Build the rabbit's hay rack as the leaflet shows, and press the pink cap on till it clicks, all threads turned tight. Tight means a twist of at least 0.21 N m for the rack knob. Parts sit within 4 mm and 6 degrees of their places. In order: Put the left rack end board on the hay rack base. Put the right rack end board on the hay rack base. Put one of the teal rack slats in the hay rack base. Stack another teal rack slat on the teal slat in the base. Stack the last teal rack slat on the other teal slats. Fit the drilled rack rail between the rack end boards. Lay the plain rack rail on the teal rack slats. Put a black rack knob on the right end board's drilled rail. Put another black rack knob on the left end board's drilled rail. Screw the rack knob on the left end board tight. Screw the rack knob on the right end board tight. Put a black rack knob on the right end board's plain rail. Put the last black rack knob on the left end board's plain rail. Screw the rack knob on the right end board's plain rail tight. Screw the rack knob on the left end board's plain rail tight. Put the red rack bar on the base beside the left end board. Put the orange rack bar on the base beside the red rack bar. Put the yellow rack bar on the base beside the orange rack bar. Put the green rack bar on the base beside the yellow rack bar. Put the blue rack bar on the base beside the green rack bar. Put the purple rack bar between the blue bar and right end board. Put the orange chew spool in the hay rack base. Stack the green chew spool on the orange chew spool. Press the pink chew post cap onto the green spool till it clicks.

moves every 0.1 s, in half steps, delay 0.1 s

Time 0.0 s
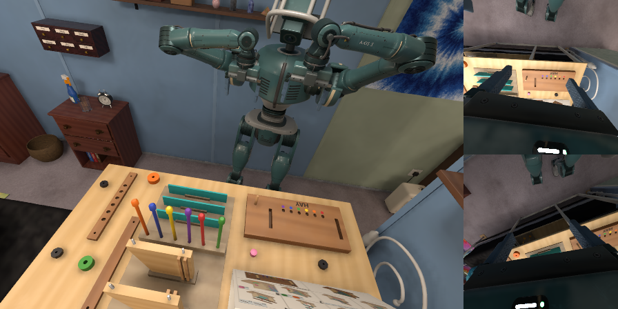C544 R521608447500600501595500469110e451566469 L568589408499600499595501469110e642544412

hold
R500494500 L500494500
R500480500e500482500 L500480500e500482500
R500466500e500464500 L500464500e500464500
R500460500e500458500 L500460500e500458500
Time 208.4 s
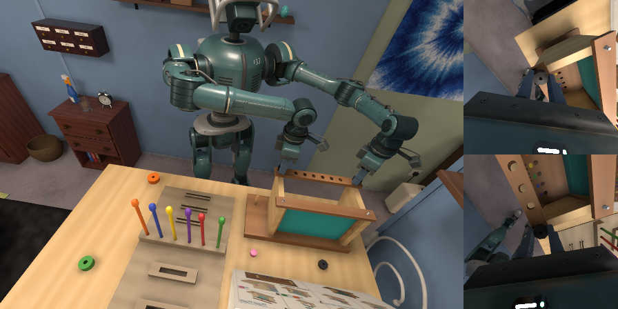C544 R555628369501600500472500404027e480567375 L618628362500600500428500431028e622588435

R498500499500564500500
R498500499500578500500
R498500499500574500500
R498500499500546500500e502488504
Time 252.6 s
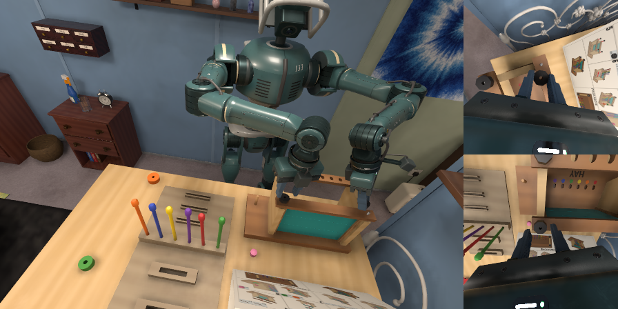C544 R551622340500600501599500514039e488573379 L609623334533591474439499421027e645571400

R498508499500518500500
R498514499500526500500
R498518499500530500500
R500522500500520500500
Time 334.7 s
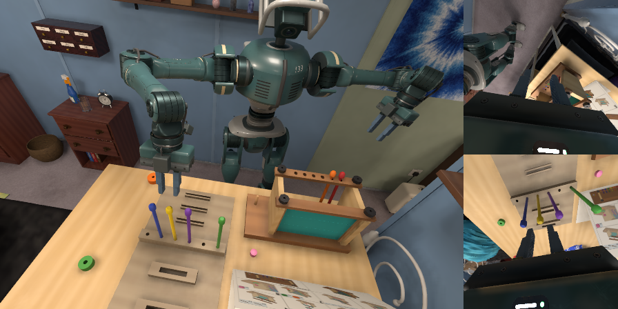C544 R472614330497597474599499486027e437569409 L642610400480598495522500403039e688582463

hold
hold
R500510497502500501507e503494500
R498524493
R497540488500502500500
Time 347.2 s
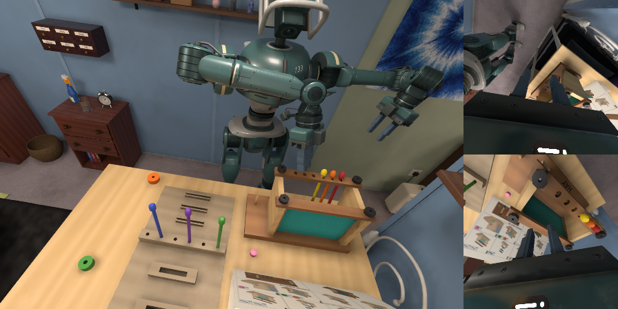C544 R562612354513593467575513565027e481554386 L642610400480598495522500403039e688582463

R407500453505542494500e444504517
R409502454507542495500
R407504453507542495500
R407506453505542497500
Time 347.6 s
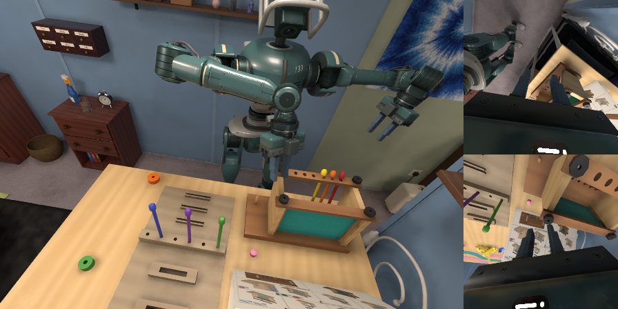C544 R541612344508594468592506538027e468556390 L642610400480598495522500403039e688581463

R407506453505540497500
R409504454505540497500
R413504455505538497500e475508513
R420504460504534498500e483504509
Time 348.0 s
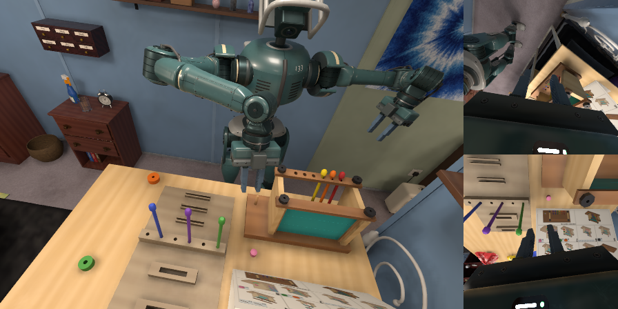C544 R521613333501596471600501508027e459560393 L642610400480598495522500403039e688581463

R436504468503526500500e488506506
R459504481503516500500e493506502
R477502490501510498500e496502502
R492498497500504500500
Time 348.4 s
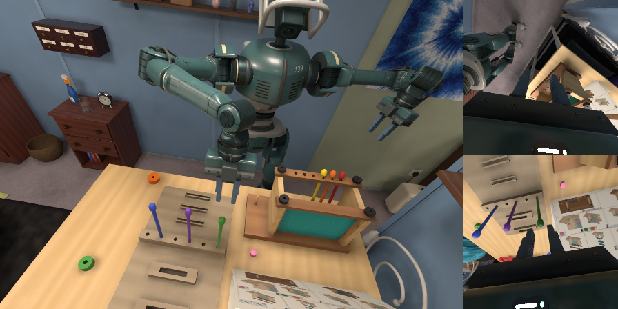C544 R507614326497597474599500487027e456561394 L642610400480598495522500403039e688582463

hold
hold
R501500498
hold
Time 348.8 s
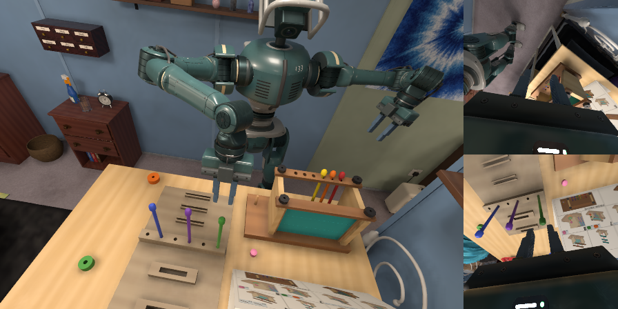C544 R506614326496597474599500486027e456561394 L642610400480598495522500403039e688582463

hold
hold
R501512496500500500507
R501526488
R500542480
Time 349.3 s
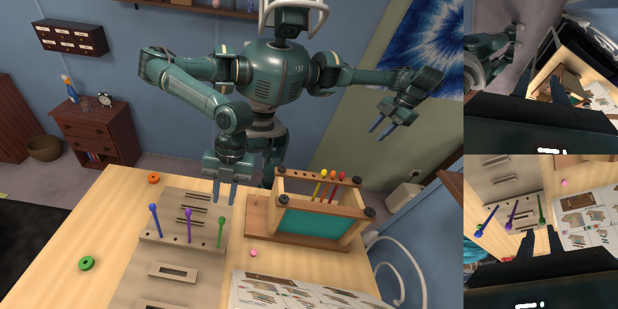C544 R506615325496597474599500486030e456561394 L642610400480598495522500403039e688582463

R500554477
R499554479
R498550483
R499538489
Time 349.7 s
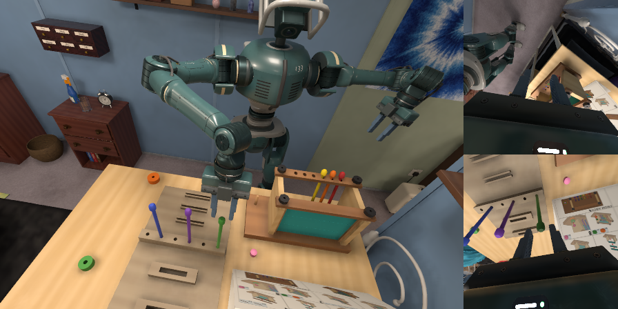C544 R506626321496597475599500486034e459566391 L642610400480598495522500403039e688582463

R499524494
R500512497
hold
hold
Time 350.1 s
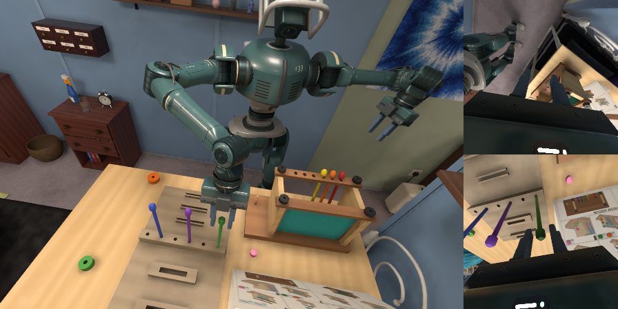C544 R506632319496597474599500486034e459569390 L642610400480598495522500403039e688582463

hold
R500498500500500500466
hold
R500500500
hold
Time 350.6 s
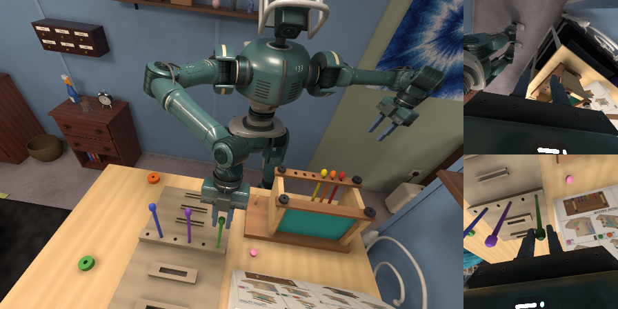C544 R506632319496597474599500486019e459569390 L642610400480598495522500403039e688582463

hold
hold
R500494500
R500482500
R500466500
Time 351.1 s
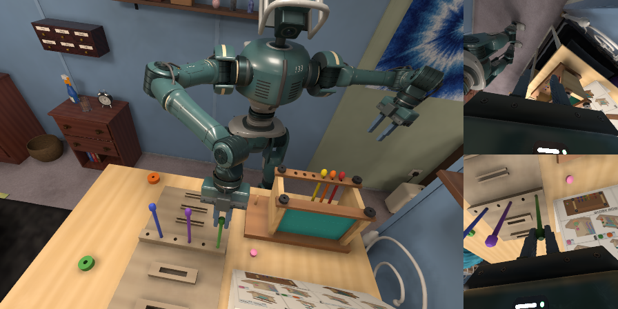C544 R506631319496597474599500486017e459569390 L642610400480598495522500403039e688582463

R502454501
R505446504
R510442510
R521434522502498501500e509464507
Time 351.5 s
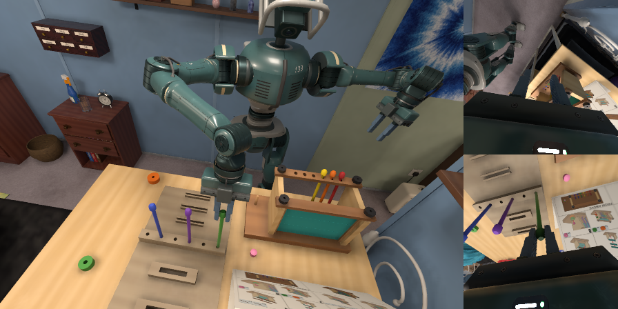C544 R506622319496597474599500486017e460565391 L642610400480598495522500403039e688582463

R538426535e515458507
R553422546502492501500e517458508
R559426551502482501500
R562430554499474502500
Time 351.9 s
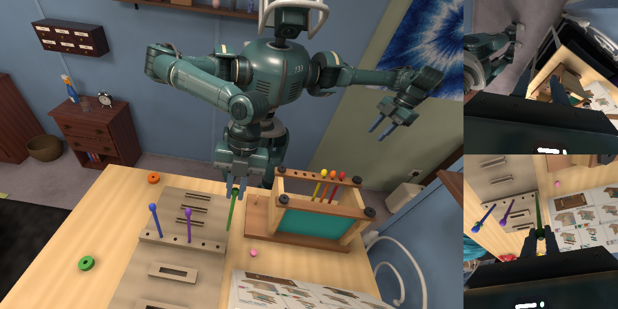C544 R512608325496597475599501487017e462557393 L642609400480598495522500403039e688582463

R565436556496470502500
R568440556496470502500
R571444558496468502500
R574448558496466502500
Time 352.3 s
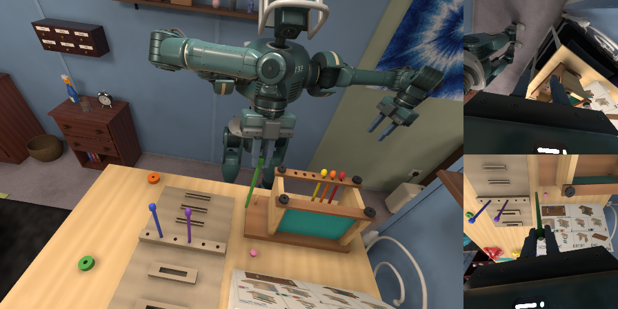C544 R526593337500596472600502507017e466550394 L642610400480598495522500403039e688582463

R576452559495464503500e533466506
R579458562495462503500e536466506
R583464563493460502500e539472502
R584474561492456504500e543478501
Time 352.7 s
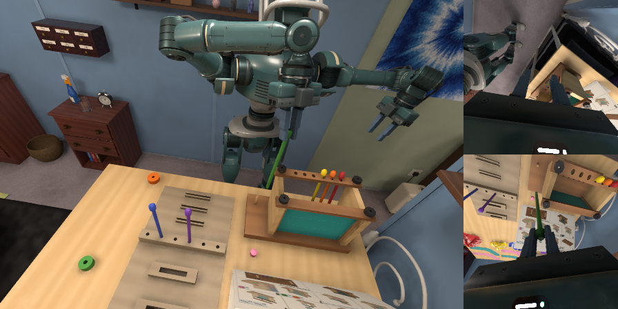C544 R545580352506595469593506537017e473542396 L642609400480598495522500403039e688581463

R587482561491454505500
R590492560489454507500
R591502559489454507500
R586510555491458505500
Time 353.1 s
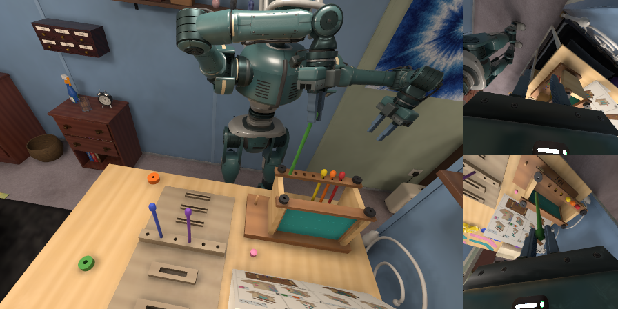C544 R564576366514593466574513566017e484538395 L642610400480598495522500403039e688581463

R579518552491462505500
R560518540493472505500e547494501
R540512526496482505500
R522506514499490502500
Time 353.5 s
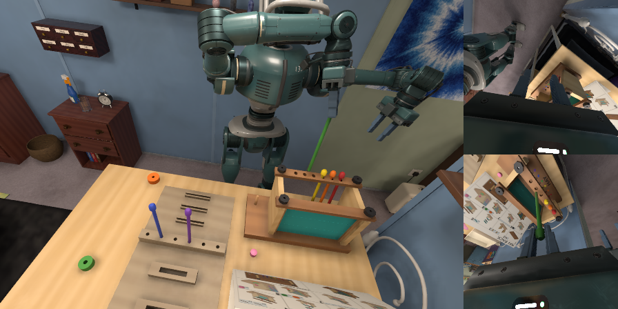C544 R581579377519591464552521583017e496537395 L642610400480598495522500403039e688581463

R508502506
hold
hold
hold
hold
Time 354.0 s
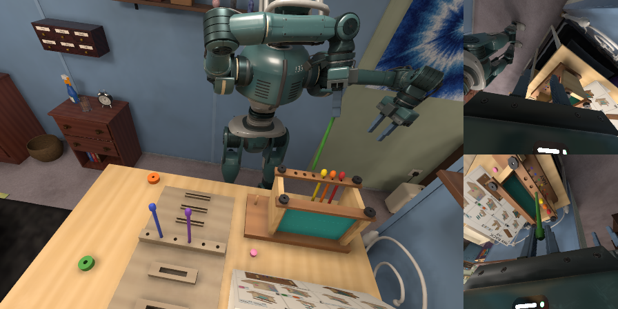C544 R584580379520591465548522585017e499537395 L642610400480598495522500403039e688581463

R501508493500500497500
R501516488501498496500
R499518489
R499518492500500497500
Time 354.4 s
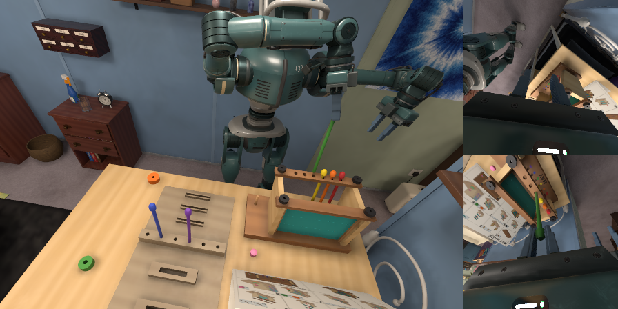C544 R584582378522591465548521585017e498538394 L642610400480598495522500403039e688581463

R499518494
R500514497
R500508497
hold
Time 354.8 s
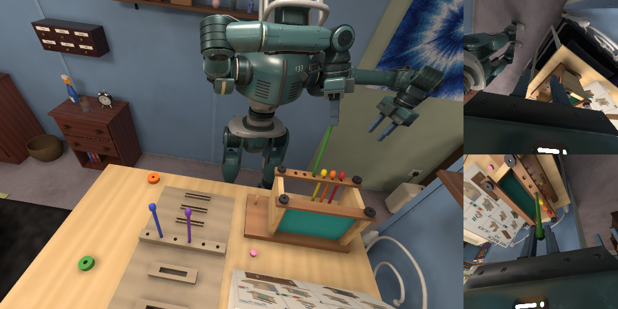C544 R584586377523591465548521585017e497540393 L642610400480598495522500403039e688581463

hold
hold
R500512497
R499526494
R499546489
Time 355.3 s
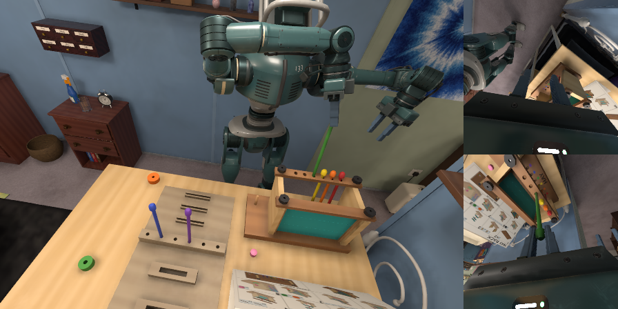C544 R584586377523591465548521585017e497541392 L642610400480598495522500403039e688581463

R497562485
R498570483502500501500
R496572482
R498572483e498528486
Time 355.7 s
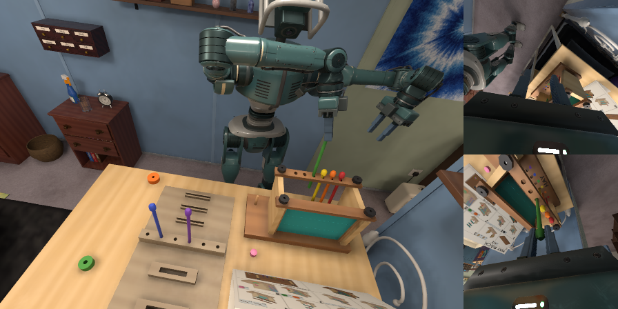C544 R584599373523591465548520585017e496546389 L642610400480598495522500403039e688581463

R496572482501500498500e500528487
R498570483
R497566485
R499552489
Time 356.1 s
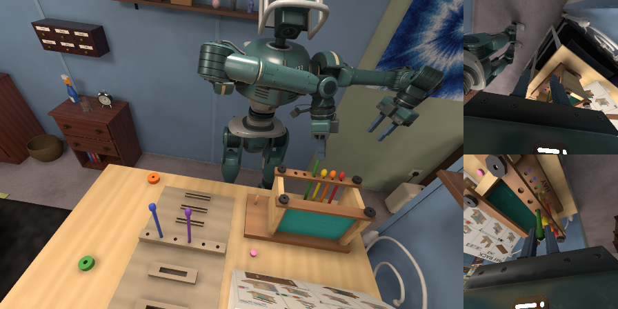C544 R583615370523591466549519585017e497553385 L642610400480598495522500403039e688582463

R498532493502500501500
R500514497
hold
R500500500
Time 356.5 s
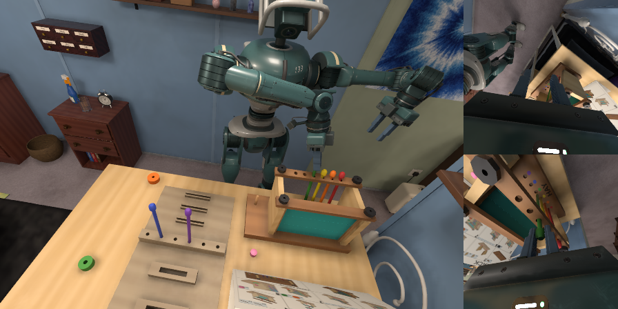C544 R583623368523592467548519585017e497557383 L642610400480598495522500403039e688582463

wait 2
R500502500
R501502498502500501500
R501504498502500504500
R501506498501502506500
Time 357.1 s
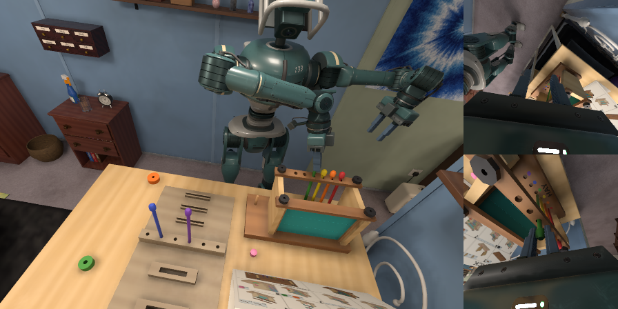C544 R583624368522592467548519585017e497557383 L642610400480598495522500403039e688582463

R501508498501502506500
R501508498
R500512497502500501500
R500514497
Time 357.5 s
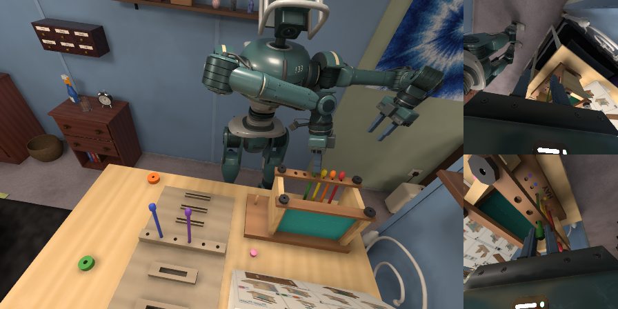C544 R583626367519593468548520585017e500558383 L642610400480598495522500403039e688582463

R500514497
R500512497
hold
R500502500
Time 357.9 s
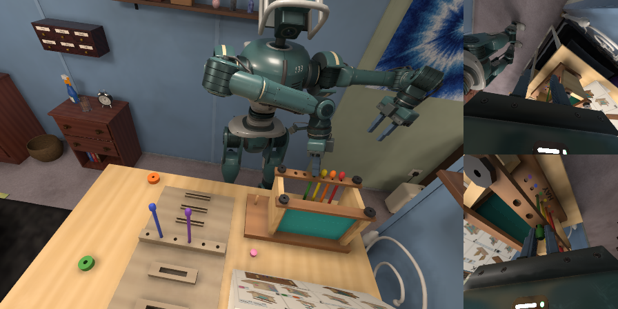C544 R583628367518593468548520585017e500559383 L642610400480598495522500403039e688582463

hold
hold
R500504500
R500506497
R500508497
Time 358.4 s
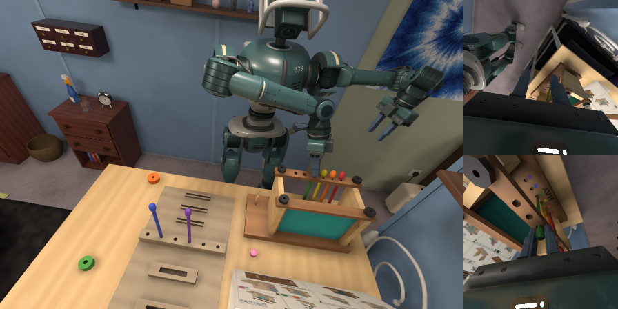C544 R583629366518593468548520585017e500560383 L642610400480598495522500403039e688582463

R500506500
R500506500
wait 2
R500506500500500500510
hold
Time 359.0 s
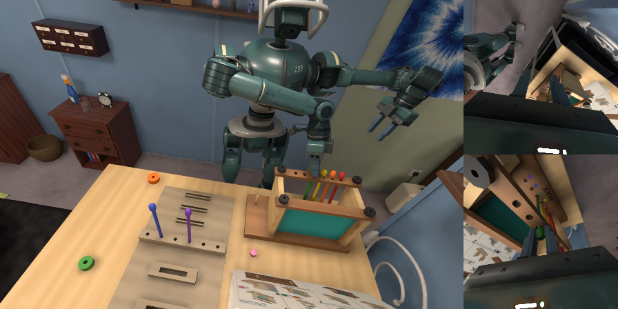C544 R583629366519593468548520585017e500560382 L642610400480598495522500403039e688582463

R500508500502500501500
hold
R500500503
R501486506
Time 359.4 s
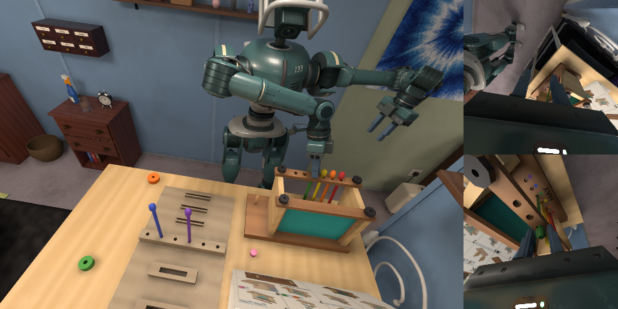C544 R583629366519593468548520585026e500560382 L642610400480598495522500403039e688582463

R501468506500502500500
R498454509500506500500
R489450507500512497500
R472452501502522494500
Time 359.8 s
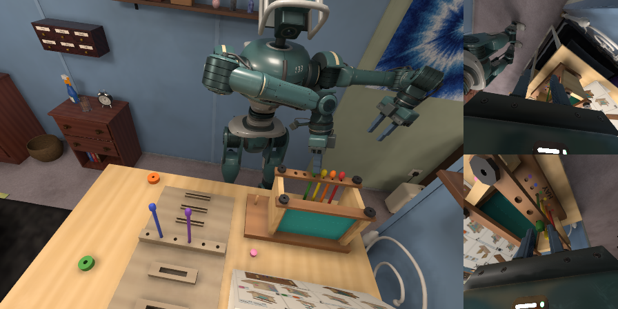C544 R583623368518593468550519584027e500557384 L642610400480598495522500403039e688582463

R446460491505530494500
R421468481506536492500e429480513
R403476475506536492500e415486517
R398484471505534494500e410496521
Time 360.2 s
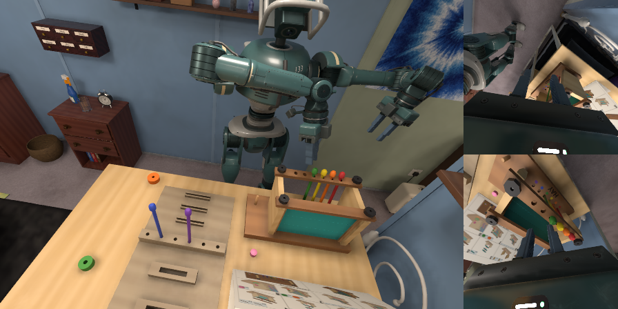C544 R572614366515593467568514572027e489552386 L642610400480598495522500403039e688582463

R394490470505534494500e410504524
R393492467504532495500
R393496467505530497500
R395500469505528497500
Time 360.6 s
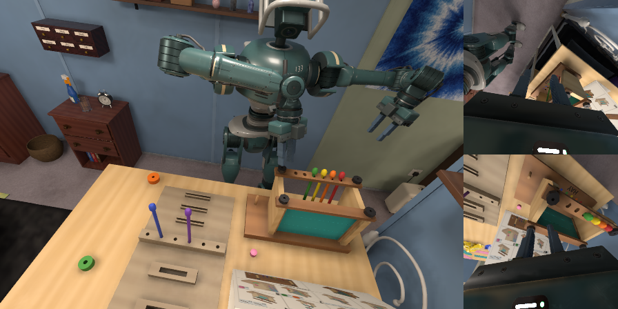C544 R548611359512594467585508552027e469553391 L642609400480598495522500403039e688581463

R395502469504526498500
R396502467504526498500e435516538
R395502466504526498500e441516540
R396502467503524500500e446518539
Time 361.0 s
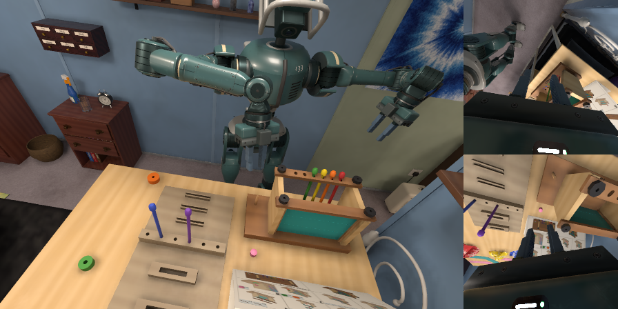C544 R525612352507595468594504534027e452557399 L642610400480598495522500403039e688581463

R395504469503524500500
R395504469504524498500
R395506469504524498500
R396506467503524500500
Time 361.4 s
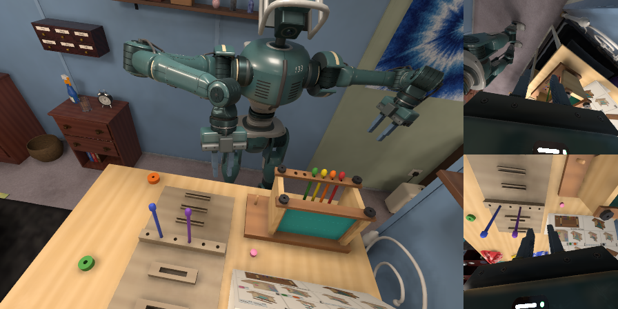C544 R505612345504595470598502518027e441562407 L642610400480598495522500403039e688582463

R396504467503524500500
R395504469503522500500e480512522
R399506469503520500500e485506519
R407504473503520500500
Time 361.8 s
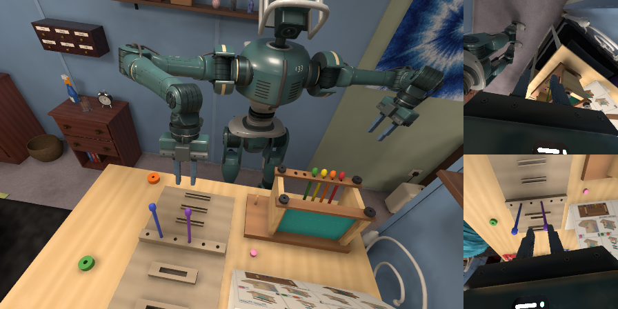C544 R478613337499596473600500498027e435567413 L642610400480598495522500403039e688582463

R426502478503516500500
R450502486502510501500
R475502493
hold
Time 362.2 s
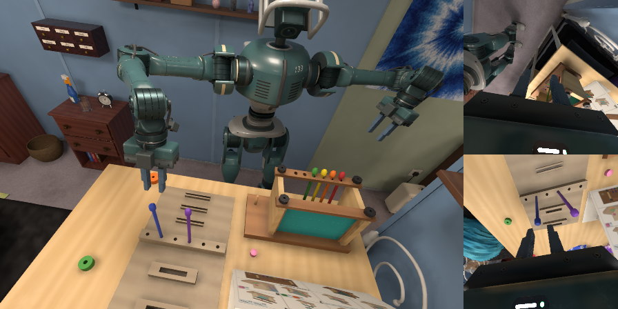C544 R462614332496597475599500486027e433568415 L642610400480598495522500403039e688582463

R498500499
R500500500
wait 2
R500510497498502499507
R498524493
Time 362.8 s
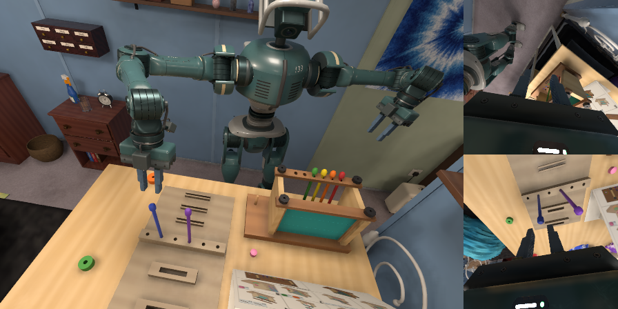C544 R460614332496597475599501486027e433568415 L642610400480598495522500403039e688582463

R497542488
R497552485
R498552486
R498546486
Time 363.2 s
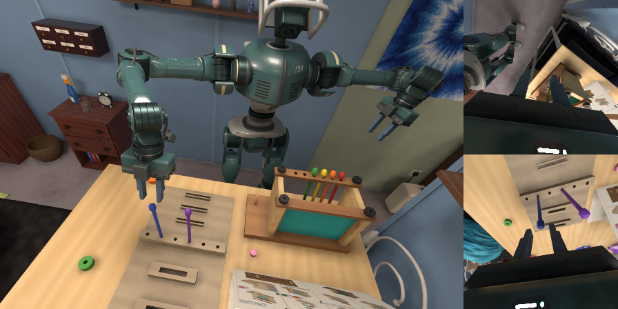C544 R460623330496597474599500485034e434571413 L642610400480598495522500403039e688582463

R497534490
R499524494
R500512497
hold
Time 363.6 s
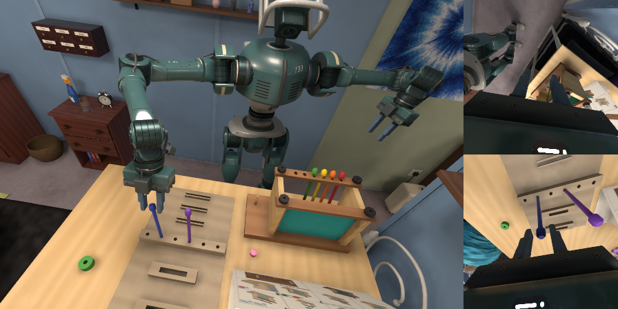C544 R460631328496597474599500485034e434573412 L642610400480598495522500403039e688582463

R500500500
hold
hold
R500500500500500500466
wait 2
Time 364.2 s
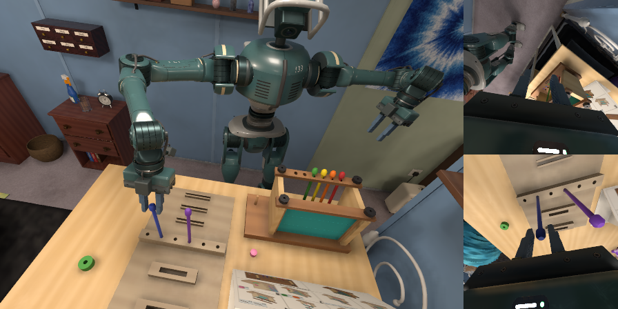C544 R460631327496597474599500485028e434573411 L642610400480598495522500403039e688582463

hold
hold
hold
R500492500
R500480500
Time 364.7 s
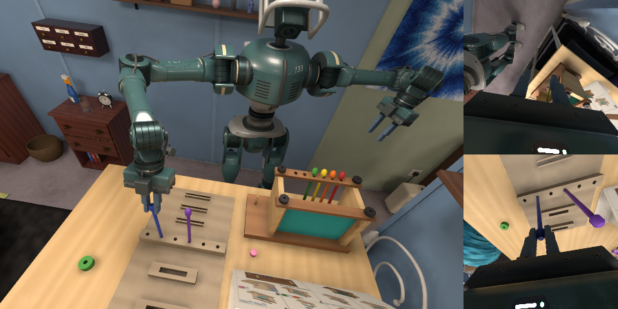C544 R460631327496597474599500485017e434573411 L642610400480598495522500403039e688582463

R500466500
R500454500e503480502
R506446502
R515440504
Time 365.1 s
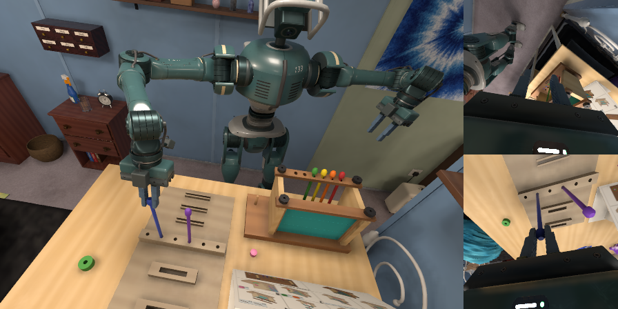C544 R460623328496596474599500485017e435571412 L642610400480598495522500403039e688582463

R531436512502502501500
R555430520502504501500
R573430527
R581436530
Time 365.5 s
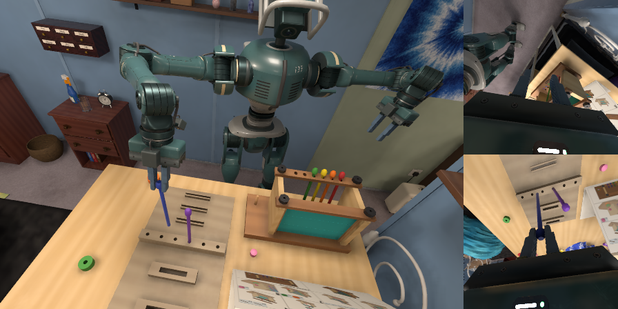C544 R469608331495597475599501483017e437566411 L642610400480598495522500403039e688582463

R587442532499492502500e521466489
R589448532496480502500e522464492
R594452533496472502500e522468492
R595456534496468502500e524472489
